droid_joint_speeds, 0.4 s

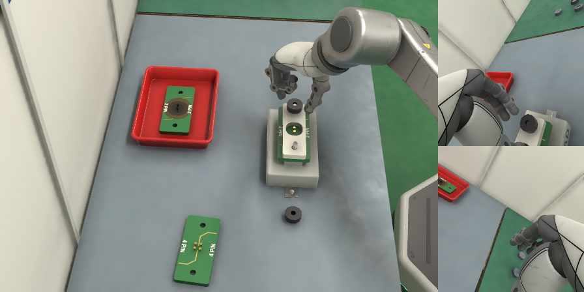R joints 104 63 -61 115 -95 94 -105, 509 -107 224, 0 0 -100, 100 0 0, 104, tips 9 -10 133, 25 112 135, 7 113 135, -11 113 131. L joints 86 88 -73 129 86 -54 34, 580 257 119, 0 0 -100, -84 54 0, 39, tips 14 -22 134, 26 -77 135, 7 -78 135, -11 -46 64. Torso joints 511. Camera 548 1048 883, 14 -64 -75, -98 -21 0

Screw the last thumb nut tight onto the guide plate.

[0.00, 0.00, 0.00, 0.00, 0.00, 0.00, 0.00, 0.00, 0.000, 0.000, 0.000, 0.000, 0.000, 0.000, 0.000, 0.000, 0.000, 0.000, 0.000, 0.000, -0.16, 0.43, 0.02, 0.03, -0.06, 0.01, 0.11, 0.59, 0.000, 0.000, 0.000, 0.000, 0.000, 0.000, 0.000, 0.000, 0.000, 0.000, 0.007, 0.013, 0.000]
